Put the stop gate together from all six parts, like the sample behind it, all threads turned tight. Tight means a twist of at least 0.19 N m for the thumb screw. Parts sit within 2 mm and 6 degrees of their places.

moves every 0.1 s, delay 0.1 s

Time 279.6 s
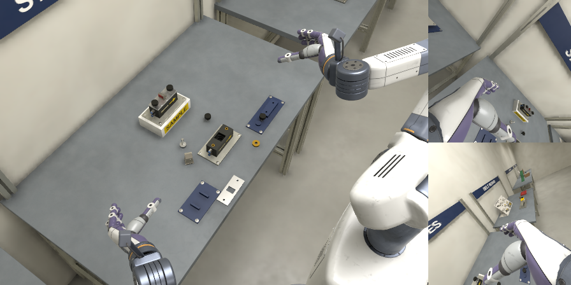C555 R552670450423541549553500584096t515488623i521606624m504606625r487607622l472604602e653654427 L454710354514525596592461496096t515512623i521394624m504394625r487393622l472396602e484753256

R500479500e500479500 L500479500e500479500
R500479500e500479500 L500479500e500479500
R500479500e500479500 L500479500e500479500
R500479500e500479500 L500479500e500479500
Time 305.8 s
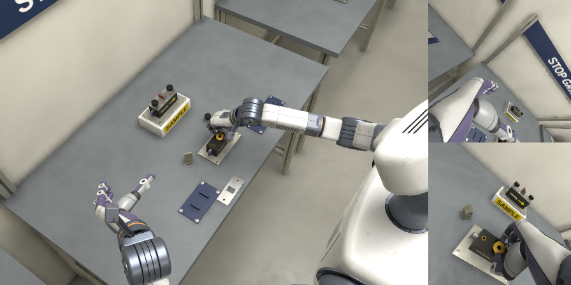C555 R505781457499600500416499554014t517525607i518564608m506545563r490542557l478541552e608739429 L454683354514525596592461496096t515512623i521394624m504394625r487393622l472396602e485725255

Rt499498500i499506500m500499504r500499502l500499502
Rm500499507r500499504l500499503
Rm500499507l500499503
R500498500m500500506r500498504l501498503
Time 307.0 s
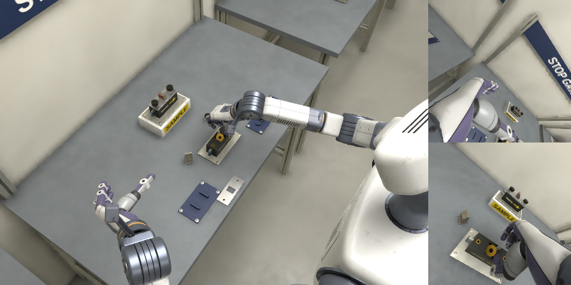C555 R505773457499600500416499554020t516522607i517572608m506543574r490540566l479539560e608737431 L454683354514525596592461496096t515512623i521394624m504394625r487393622l472396602e485725255

hold
hold
R500502500500495500500
R500503500500488500500
R500505500500480500500
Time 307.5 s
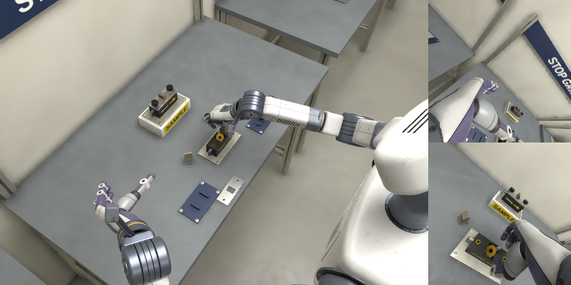C555 R505773457499600500415499552020t516522607i517572608m506543574r490540566l479539560e608737432 L454683354514525596592461496096t515512623i521394624m504394625r487393622l472396602e485725255

R499506499500474500500
R500508499500472500500
R499507499500471500500
R500508499500474500500
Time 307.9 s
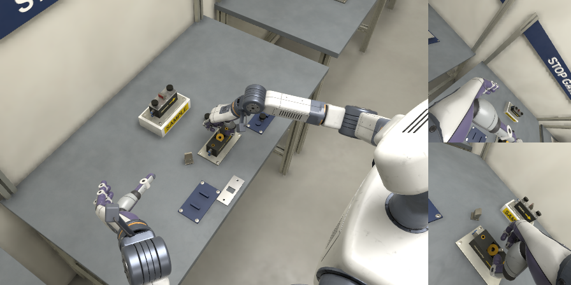C555 R505776456500600500402500521020t516522607i517572608m506543574r490540566l479539560e609733436 L454683354514525596592461496096t515512623i521394624m504394625r487393622l472396602e485725255

R499508500500479500500
R500511500500487500500
R500511500
R501510499
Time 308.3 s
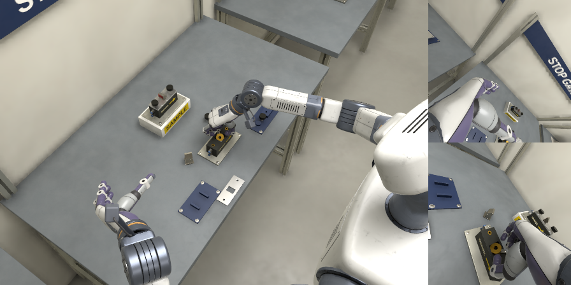C555 R505779456500600500400500491020t516522607i517572608m506543574r490540566l479539560e607730438 L454683354514525596592461496096t515512623i521394624m504394625r487393622l472396602e485725255

R500507499
R500504500
hold
hold
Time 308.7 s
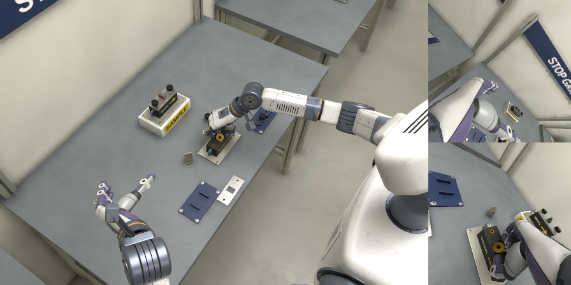C555 R505781456499600500401499490020t516522606i517571607m506543574r490540566l479539560e607731438 L454683354514525596592461496096t515512623i521394624m504394625r487393622l472396602e485725255

Rt501505500i500496501
hold
Ri501496500
Ri500496500
Rt500497500i501496500
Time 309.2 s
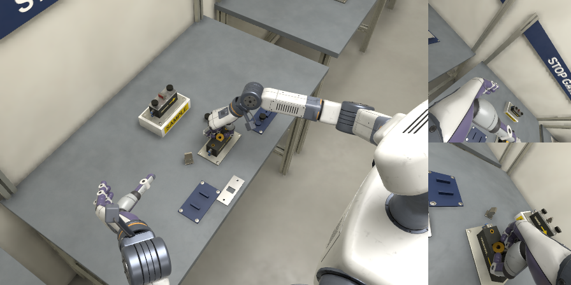C555 R505781456499600500401499490015t517526606i517568607m506543574r490540566l479539560e607731438 L454683354514525596592461496096t515512623i521394624m504394625r487393622l472396602e485725255

Ri500496501
Ri500496501
Ri500496501
Ri500496501
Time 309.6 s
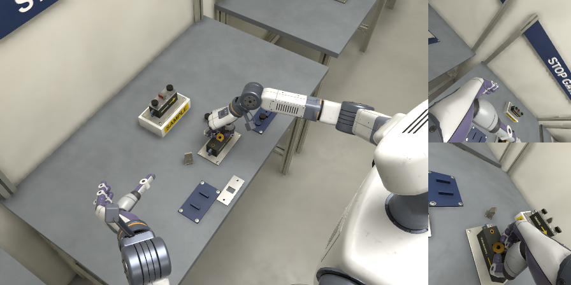C555 R504781456499600500401499490015t517524606i518563607m506543574r490540566l479539560e607731438 L454683354514525596592461496096t515512623i521394624m504394625r487393622l472396602e485725255

Rt500501500i500499500
Rt500504499i500497498m500500498r500500498l500501498
Rt500504499m500500497r500500497l501500497
Rt501504499i501496498m500500497r500500497l501500497
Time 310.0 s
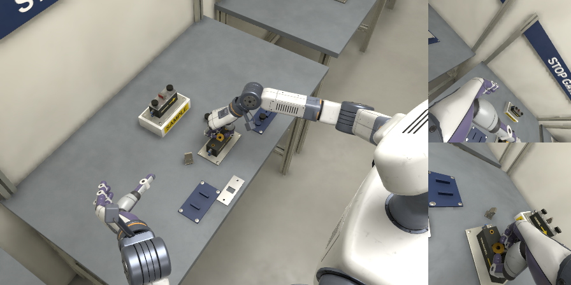C555 R504781456499600500401499490014t517524606i518563607m506543574r490540566l479539559e607731438 L454683354514525596592461496096t515512623i521394624m504394625r487393622l472396602e485725255

Rm500500497r500500497l501501497
Rt500503499m500500497r500500497l501500497
R501502500t500502499m500500497r500500497l500500498
R501501500m500500497r500500497l500500498
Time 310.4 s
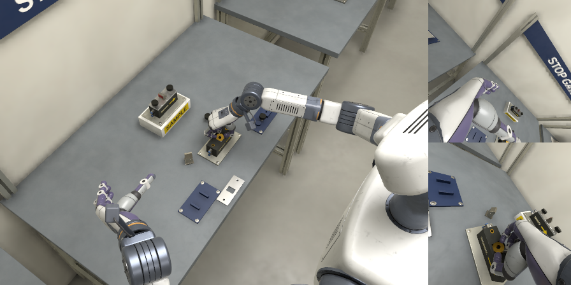C555 R505781456499600500401499490013t517526606i518564607m506544570r490540561l479540555e607731438 L454683354514525596592461496096t515512623i521394624m504394625r487393622l472396602e485725255

R501498500
R501495500i501494498m500500497r500501497l500501498
R500492500m500500497l500501498
R500491499i501494498m500500497
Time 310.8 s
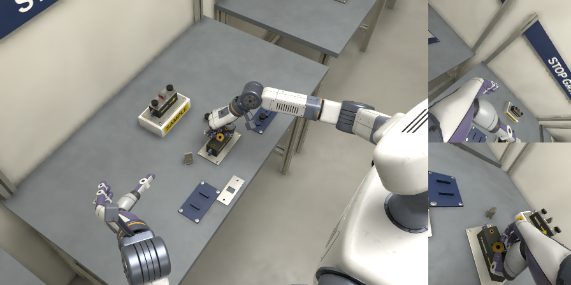C555 R505781456500600500400500490012t517527606i518564608m506544566r490540558l479540553e607730438 L454683354514525596592461496096t515512623i521394624m504394625r487393622l472396602e485725255

R500488499t500501499m500501498r499501499l500501499
R500487500t500500499i500496498m500501500r499502500l500501500
R500488501m500500502r500501502l500500502
R500492501t500500499m500500503
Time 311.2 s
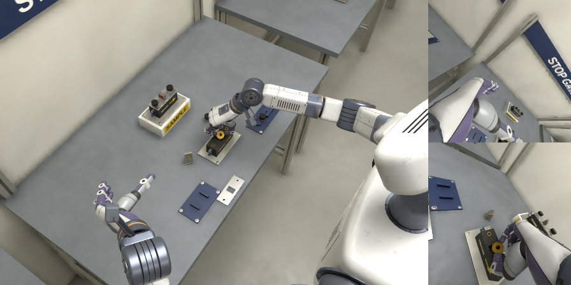C555 R505776456500600500400500490013t517526607i518563608m506544563r490542557l478541551e608729439 L454683354514525596592461496096t515512623i521394624m504394625r487393622l472396602e485725255

R500495500i501497499m500500503r500499502l501499502
hold
hold
hold
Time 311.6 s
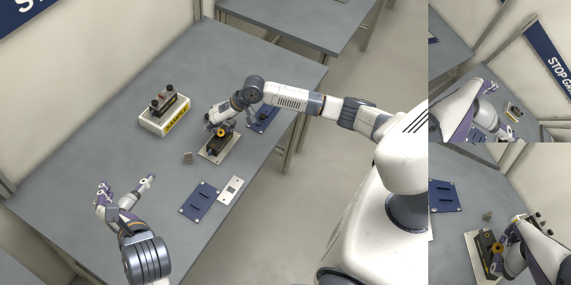C555 R505774456500600500400500490013t517525606i518563608m506544567r490541559l479540554e608729440 L454683354514525596592461496096t515512623i521394624m504394625r487393622l472396602e485725255

hold
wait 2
R506501498497503500500
R513503495493508501500
R522506491488514502500
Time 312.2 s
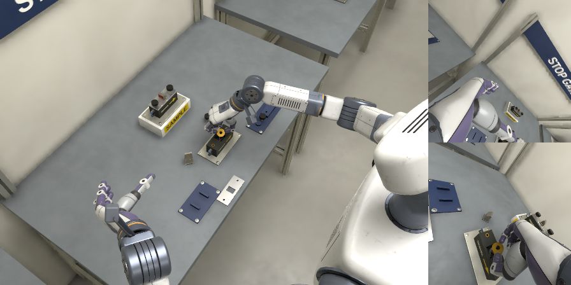C555 R506774456500600499400500492013t517525606i518563608m506544567r490541559l479540554e609729439 L454683354514525596592461496096t515512623i521394624m504394625r487393622l472396602e485725255

R529509487485518503500
R531510487484520505500
R530511488484521506500
R527513489484521507500
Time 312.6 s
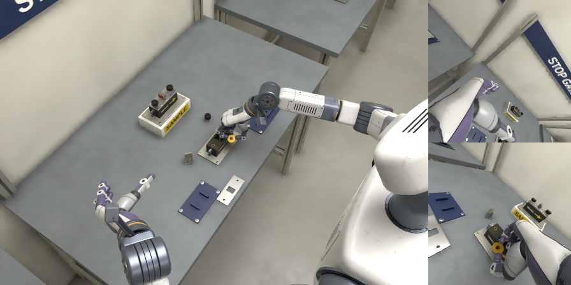C555 R516777451493598480401496516013t517525606i518563608m506544567r490541559l479540554e623731436 L454683354514525596592461496096t515512623i521394624m504394625r487393622l472396602e485725255

R524517490485520508500e537505482
R519525492486519509500
R513529495488518509500
R507526498492514507500
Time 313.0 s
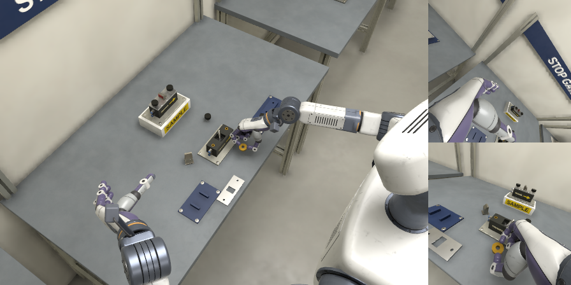C555 R525784446473590464411492545013t517525606i518563608m506544567r490541559l479540554e638734428 L454683354514525596592461496096t515512623i521394624m504394625r487393622l472396602e485725255

R503518500495509504500
R501510500
R500506500
R500504500
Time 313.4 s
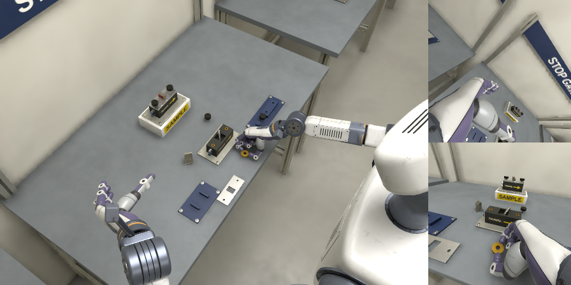C555 R527792445462584461420490559013t517525606i518563608m506544567r490541559l479540554e641738422 L454683354514525596592461496096t515512623i521394624m504394625r487393622l472396602e485725255

R500503500
hold
hold
hold
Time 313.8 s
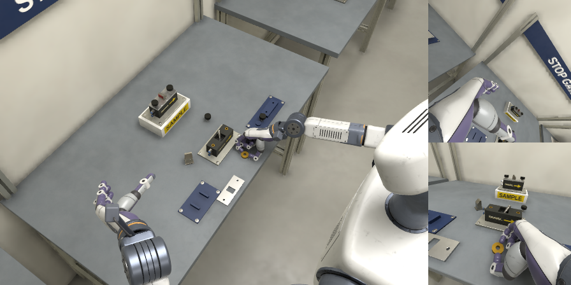C555 R527793445462584461419490558013t517525606i518563608m506544567r490541559l479540554e640739421 L454683354514525596592461496096t515512623i521394624m504394625r487393622l472396602e485725255

Ri500499500
Rt500499500i500499500
Rt500498500i500502500
Rt500495501i500505500
Rt499494500i499511500m500500502r500500502l500500501
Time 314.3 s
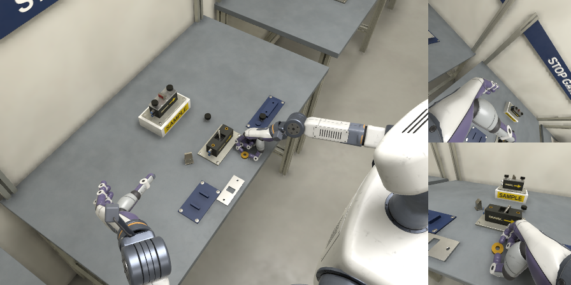C555 R527793445462584461419490558014t517524606i518563608m506544567r490541559l479540554e640739421 L454683354514525596592461496096t515512623i521394624m504394625r487393622l472396602e485725255

Rt499497500m500499504r500499504l500500503
Ri499505500m500499505r500499505
Rt500501500m500500504l500500503
R500498500m500500503r500500502
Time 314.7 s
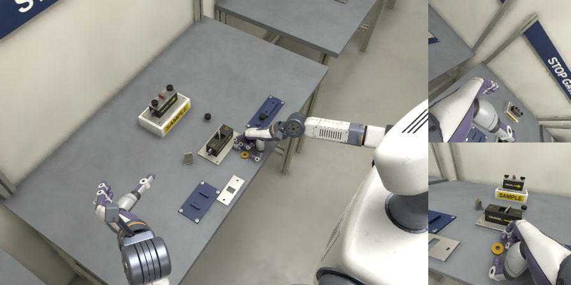C555 R527793445462584461419490558024t516520606i517573608m506543571r490540563l478540556e640739422 L454683354514525596592461496096t515512623i521394624m504394625r487393622l472396602e485725255

R500494500r500500502
R500487500501502499500l500499501
R500478499502504497500
R498470498504508493500
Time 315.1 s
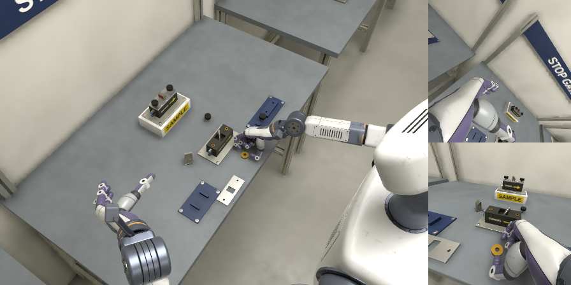C555 R527791445462585462420491559023t517520606i517573608m506543574r490540566l478540558e641738422 L454683354514525596592461496096t515512623i521394624m504394625r487393622l472396602e485725255

R496463498507513489500l501500501
R494460500509518486500
R491459503509520484500
R490463505507519485500
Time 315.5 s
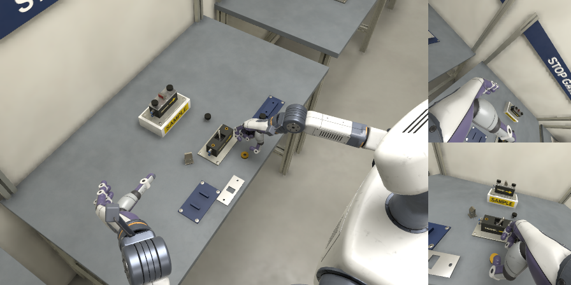C555 R526777445469592476430495571023t517520606i517573608m506543574r490540566l479539559e639742418 L454683354514525596592461496096t515512623i521394624m504394625r487393622l472396602e485725255

R491472504505515488500
R495484502503509492500
R498493501
hold
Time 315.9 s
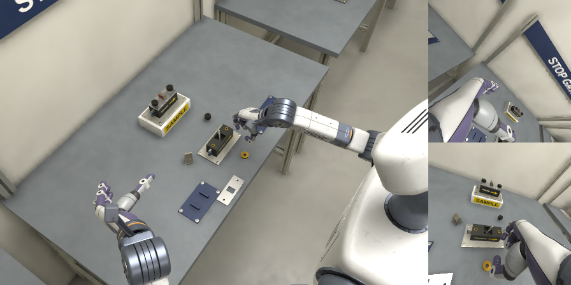C555 R523765447481598489447499585023t517520606i517573608m506543574r490540566l479539559e625745420 L453683354514525596592461496096t515512623i521394624m504394625r487393622l472396602e485725255

hold
hold
hold
hold
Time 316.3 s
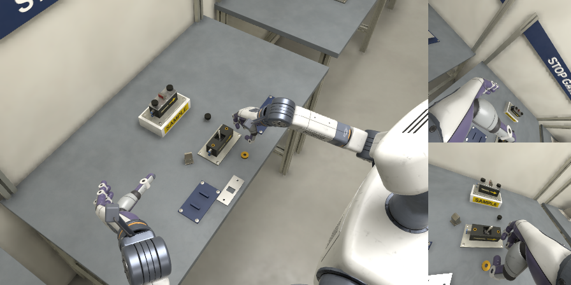C555 R523765447482598489447500585023t517520606i517573608m506543574r490540566l479539559e624745420 L454683354514525596592461496096t515512623i521394624m504394625r487393622l472396602e485725255

hold
R497501502500494499500t500505500i500495500
R493502505501488498500
R487503509502480497500i500495500
R483505511503473497500t501502500i501495500
